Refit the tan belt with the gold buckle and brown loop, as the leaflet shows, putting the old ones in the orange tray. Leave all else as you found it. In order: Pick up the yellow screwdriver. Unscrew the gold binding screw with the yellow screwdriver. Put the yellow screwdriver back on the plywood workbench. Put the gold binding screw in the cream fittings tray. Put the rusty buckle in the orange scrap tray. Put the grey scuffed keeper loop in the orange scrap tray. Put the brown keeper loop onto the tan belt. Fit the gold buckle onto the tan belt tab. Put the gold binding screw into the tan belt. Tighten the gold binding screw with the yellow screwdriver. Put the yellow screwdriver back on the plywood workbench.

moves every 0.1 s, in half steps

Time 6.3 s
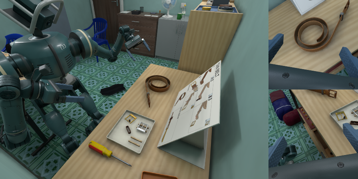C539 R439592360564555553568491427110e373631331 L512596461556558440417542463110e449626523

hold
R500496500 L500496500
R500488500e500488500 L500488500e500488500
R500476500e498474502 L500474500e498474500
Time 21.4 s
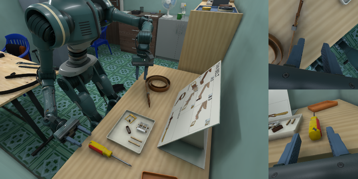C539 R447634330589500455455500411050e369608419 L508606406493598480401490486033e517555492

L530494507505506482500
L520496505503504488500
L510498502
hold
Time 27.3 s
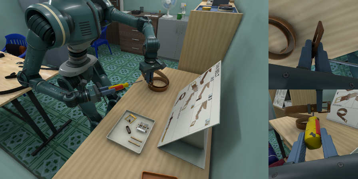C539 R472612394590500543542482411028e355602403 L521614409500600501410500457008e515555484

R500498502524500509500
R502498502547500522500
R502498502569500533500
R504496504584502540500
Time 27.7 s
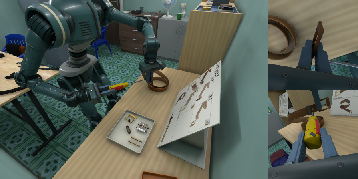C539 R473612394590500543543518411028e354600399 L520614409500600500410500457008e515555484

R504496506590502544500
R504494504594500546500
R502496502594500546500
R500498502594502544500
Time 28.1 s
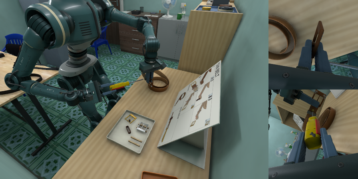C539 R473611395590500543524583449028e352596388 L520614409500600501410500457008e515555484

R498498502594502544500
R498496502592500546500
R500498502592500546500
R500498502594502544500
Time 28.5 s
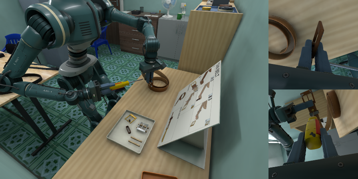C539 R473611396590500543495599509028e351591377 L520614409500600500410500457008e515555484

R500496500592502544500
R500496498592500544500
R502496498592500544500
R502496498590500544500
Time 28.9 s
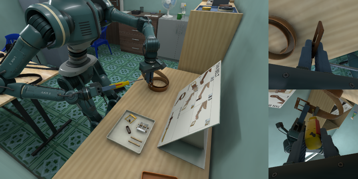C539 R473610395590500543464553576028e352586368 L520614409500600501410500457008e515555484

R500496498573500535500
R500498498553500524500
R500498500527500513500
hold
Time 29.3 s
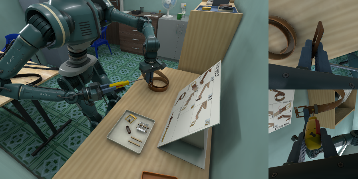C539 R473609395590500543457510590028e354583362 L520614409500600501410500457008e515555484

R500500500502500500500
R500500500
hold
hold
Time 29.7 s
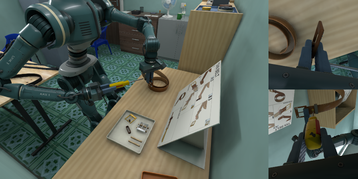C539 R473609395590500543457509590028e354583362 L520614409500600501410500457008e515555484

R500500500520500509500
R500500500545502522500
R500502500567502533500
R500502500584500540500
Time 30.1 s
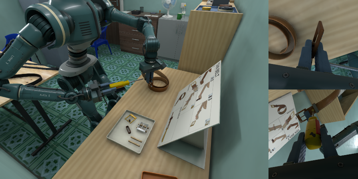C539 R473610395590500543460466585028e355581359 L520614409500600500410500457008e515555484

R500502498588500542500
R500502498590500544500
R500502498592500544500
R500502498592502544500
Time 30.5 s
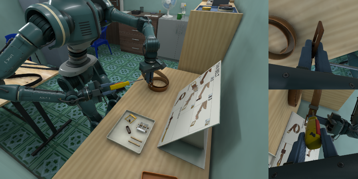C539 R474610395590500543482409538028e359576352 L520614409500600501410500457008e515555484

R502502498590502544500
R502500498590500542500
R500502498590500542500
R500502498590500544500
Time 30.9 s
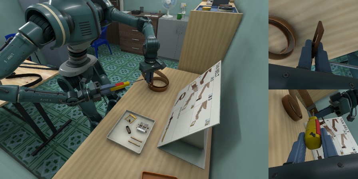C539 R474611395590500543515406469028e364572346 L520614409500600501410500457008e515555484

R500502500592500544500
R500502500592502544500
R498504502590502544500
R498504502588500544500
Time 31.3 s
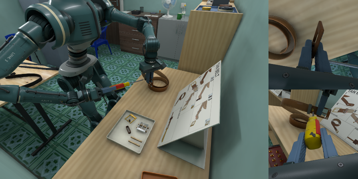C539 R474612395590500543539458418028e369569342 L520614409500600501410500457008e515555484

R500502502573500535500
R500502502551500524500
R500502500527500513500
R500500500
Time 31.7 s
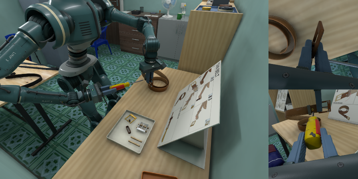C539 R474612395590500543543493410028e371568340 L520614409500600501410500457008e515555484

hold
hold
hold
R506498504504500500500
R512496509506500502500
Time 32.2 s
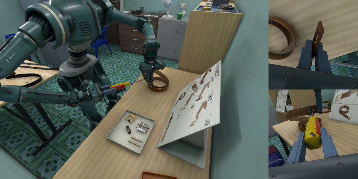C539 R475612395590500543543495410028e371568340 L520614409500600501410500457008e515555484

R514494509506500502500
R514492509506500502500
hold
hold
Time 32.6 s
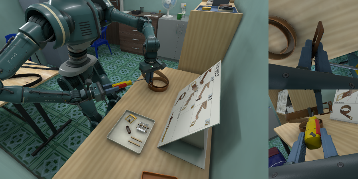C539 R477611397590500543543498410028e372570341 L521614409500600501410500457008e515555484

R500500500
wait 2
R502500500
R504502500
R506502502
R510500504
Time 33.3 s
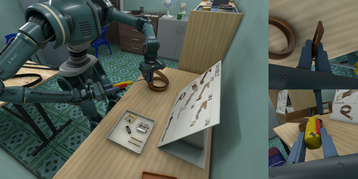C539 R478611397590500543543498410028e372571341 L521614409500600501410500457008e515555484

R512500505
R512500505
R510498504
R506498502
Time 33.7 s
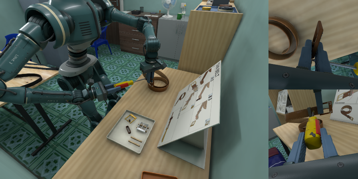C539 R479611398590500544544498410028e373573342 L522614410501600501410501457008e515555484

R504498502
hold
R506498502496502498500
R506498502486502493500
R506498502478500489500
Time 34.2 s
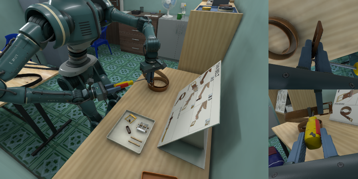C539 R479611398590500543543493410028e373573342 L522614410501600501410501457008e515555484

R506500502475500487500
R504500502473500487500
R506498502471500485500
R506498502465500482500
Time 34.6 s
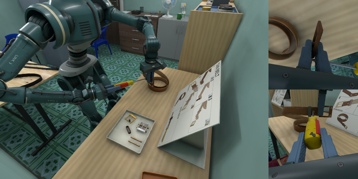C539 R479611398590500544541470414028e372574343 L522614410501600501410501457008e515555484

R506498502457500480500
R506498502445500474500
R506498502433500467500
R506498502425500465500
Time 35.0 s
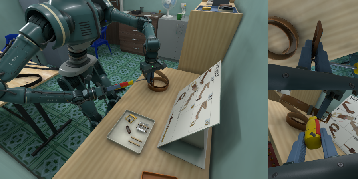C539 R479611398590500544532431434028e370576345 L522614410501600501410501457008e515555484

R506496502420500461500
R504498502418500460500
R504498504416500458500
R506498504418500458500
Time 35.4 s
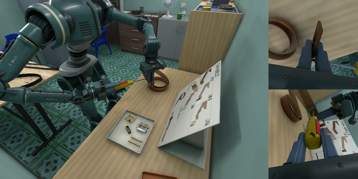C539 R479611398590500543505401488028e366579349 L522614410501600501410501457008e515555484

R504498502416500458500
R504496502416500460500
R504498504416500460500
R504498504416500458500
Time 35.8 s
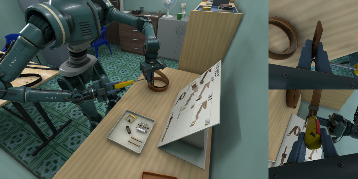C539 R479610398590500543476416549028e362582354 L522614410501600501410501457008e515555484

R504500504416500458500
R506498504416500460500
R504498504416500460500
R504500502418500460500
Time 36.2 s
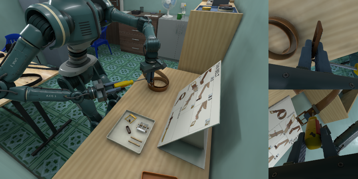C539 R479610398590500543458473587028e360586359 L522614410501600501410501457008e515555484

R504500504418500460500
R506500504416500460500
R504500504416500458500
R504500502416500458500
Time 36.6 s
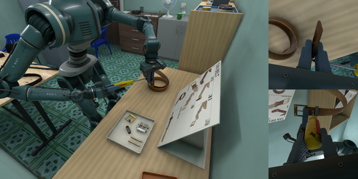C539 R479610398590500543461541582028e358589365 L522614410501600501410501457008e515555484

R504500504416500458500
R506500504416500460500
R506500504416500458500
R504502502416500458500
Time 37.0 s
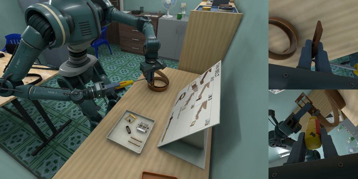C539 R479610398590500544482591538028e356593373 L522614410501600501410501457008e515555484

R504502502418500458500
R504500502416502458500
R506500504416502458500
R506500502416500458500
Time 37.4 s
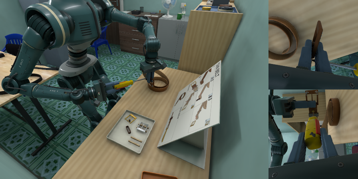C539 R479611398590500543512596475028e355598382 L522614410501600501410501457008e515555484

R506500502418500460500
R506500502416502458500
R504500502416502458500
R506500502416500458500
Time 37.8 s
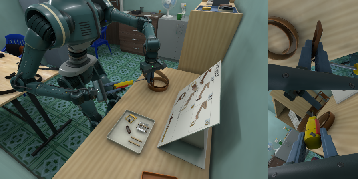C539 R479611398590500543536555425028e357601392 L522614410501600501410501457008e515555484

R506500502418500458500
R506500502416500458500
R506498502416500458500
R506498502418500458500
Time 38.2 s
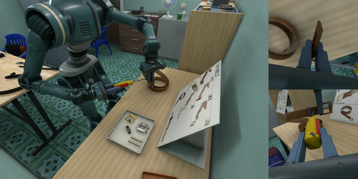C539 R479611397590500544543488411028e359604399 L522614410501600501410501457008e515555484

R506498502418500458500
R506498502422500461500
R506498504451502476500
R506498504482502491500
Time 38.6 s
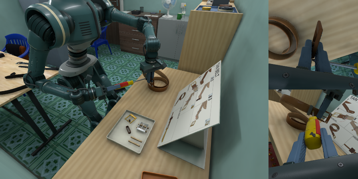C539 R479611397590500543533436431028e361606404 L522614410501600501410501457008e515555484

hold
hold
R496500498
R490498496
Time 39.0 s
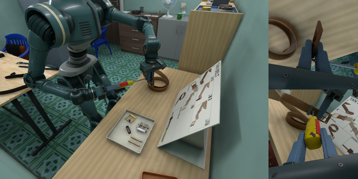C539 R479611397590500543533435432028e360605404 L521614410500600501410501457008e515555484

R486498493510500504500
R482500491525500513500
R486500495553500524500
R494500500577502535500
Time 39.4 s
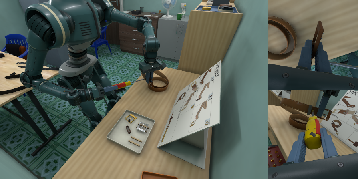C539 R476611396590500543538454420028e357603403 L520614409500600500410500457008e515555484

R498500502588500544500 L500500500
R498500502592500544500
R498500502592502544500
R498500502594502546500
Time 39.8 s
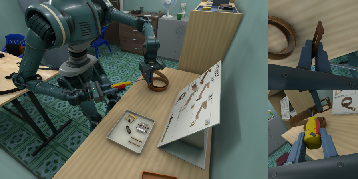C539 R475611396590500543541529414028e354600395 L520614409500600501410500457008e515555484

R500498502594500546500
R500498500594500544500
R500498500594502544500
R498500500592502546500
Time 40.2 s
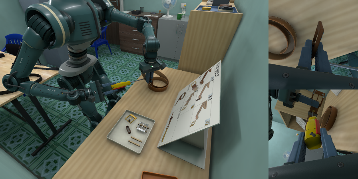C539 R475611396590500543520589459028e352596385 L520614409500600501410500457008e515555484

R500500500594500546500
R500498500594500544500
R500498500592500544500
R500498502592500544500
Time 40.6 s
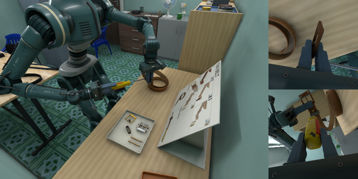C539 R475611396590500543486595529028e352591374 L520614409500600501410500457008e515555484

R500498500592502546500
R500500500592502544500
R500500500592500544500
R500498498592500544500
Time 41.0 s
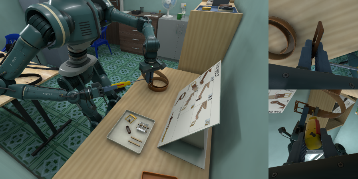C539 R475611396590500543461543582028e354586365 L520614409500600500410500457008e515555484

R500498498592500544500
R500500500592500544500
R500500500592500544500
R500500500594502546500
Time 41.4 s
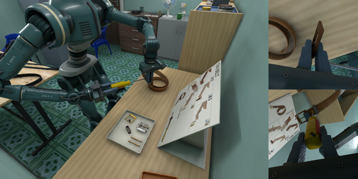C539 R475610396590500543459465585028e358581357 L520614409500600501410500457008e515555484

R500500500592502546500
R500500500592500544500
R502498500592500542500
R502500500592502544500
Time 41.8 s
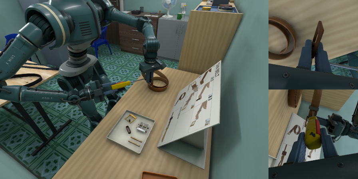C539 R475611396590500543483408536028e362577351 L520614409500600501410500457008e515555484

R504500500592502544500
R504500502594500544500
R504500502592500544500
R504502500588500544500
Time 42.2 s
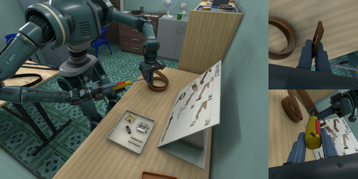C539 R476611397590500543516407467028e367573345 L520614409500600501410500457008e515555484

R502500500575500535500
R502500500555502524500
R500500502529502513500
hold
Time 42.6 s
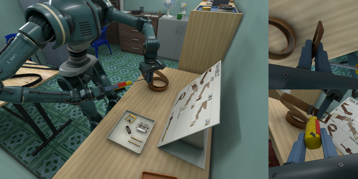C539 R477611397590500543532434432028e370572343 L520614409500600501410500457008e515555484

R500500500
R500500500500500500500
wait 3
R502500500
R504500500
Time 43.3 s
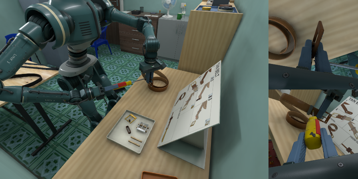C539 R477611397590500543532434432028e370572343 L520614409500600501410500457008e515555484

R508500502
R510500504
R508500504
R508500504498500500500
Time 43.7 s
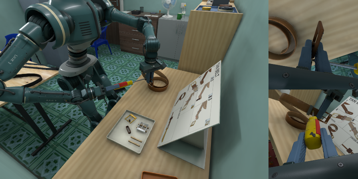C539 R478611397590500543532434432028e370574343 L521614410500600501410500457008e515555484

R506500502490500496500
R504500500478498489500
R502498500465498482500
R502498502451500478500
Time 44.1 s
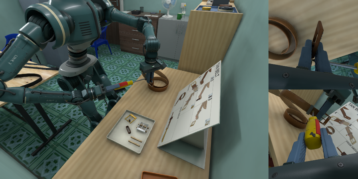C539 R478611397590500543527422443028e370574344 L521614410500600501410501457008e515555484

R504498504435500469500
R504498502424500463500
R504498502416500460500
R502498502416500460500
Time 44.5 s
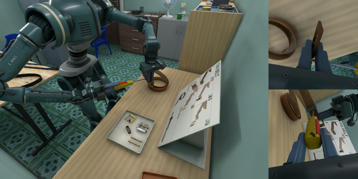C539 R479611397590500543503400493028e366577348 L521614410500600501410501457008e515555484

R502498502414498458500
R504498502416498458500
R504500502416500460500
R504498504414500458500
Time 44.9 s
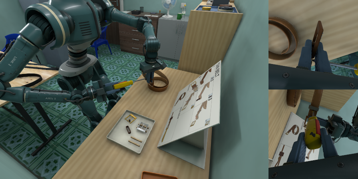C539 R479611397590500543477415547028e363581352 L521614410500600501410501457008e515555484

R502498504416500460500
R502498502416500460500
R502500502414500458500
R504500502414500458500
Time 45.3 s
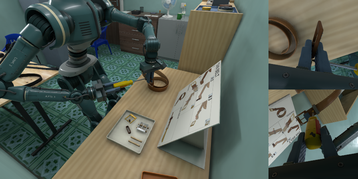C539 R478610398590500543459469586028e360584358 L521614410500600501410501457008e515555484

R504500504416500458500
R502500502416500458500
R502500502416500460500
R504500504416500458500
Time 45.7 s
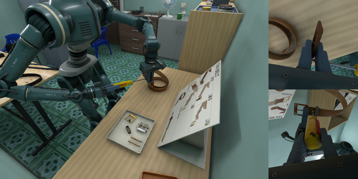C539 R478610398590500543462547580028e357588364 L521614410500600501410501457008e515555484

R504500504416500458500
R502498502416500460500
R502500502416500458500
R504500502416500458500
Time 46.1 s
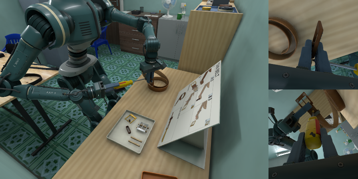C539 R478611398590500543484593533028e355591371 L521614410500600501410501457008e515555484

R504500504416500458500
R504500502414500458500
R504500502416500458500
R504500502416498458500
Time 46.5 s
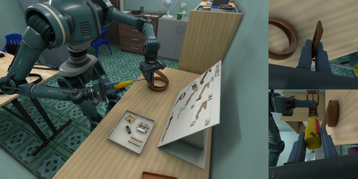C539 R478611398590500543511597477028e355596380 L521614410500600501410501457008e515555484

R502500502416500458500
R504500502418500458500
R504500502416498458500
R504500502416498458500
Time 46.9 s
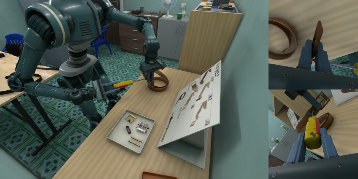C539 R478611397590500543537550422028e355600389 L521614410500600501410501457008e515555484

R504500502416500458500
R504500502414500458500
R504500502414498458500
R504500502416498458500
